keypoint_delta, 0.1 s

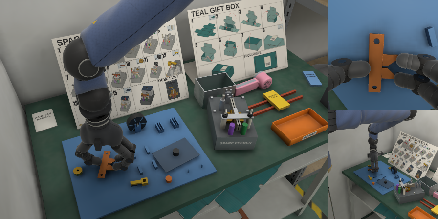R -161 708 514, 0 100 0, 100 0 -5, 34, tips 0 -30 158, 15 27 160, -15 27 160. Base. Camera 734, 0 69 73, 100 0 0

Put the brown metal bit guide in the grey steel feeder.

R500488500514501500485501501t500503499i500498499m500498499 B500500500
